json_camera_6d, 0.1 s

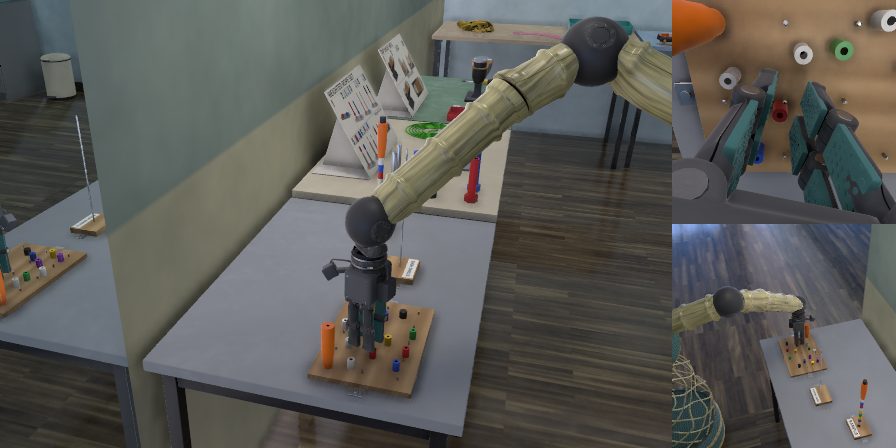R 56 205 1195, -1 90 43, 54 -36 76, 22. Camera 744, 1 -90 -43
{"arm": {"position": [0.056, 0.205, 1.195], "rotation": [-0.842, -0.237, 0.484, 0.539, -0.357, 0.763], "gripper": 0.022}}

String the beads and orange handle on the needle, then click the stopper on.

{"arm": {"position": [0.056, 0.219, 1.202], "rotation": [-0.837, -0.245, 0.489, 0.547, -0.361, 0.756], "gripper": 0.022}}
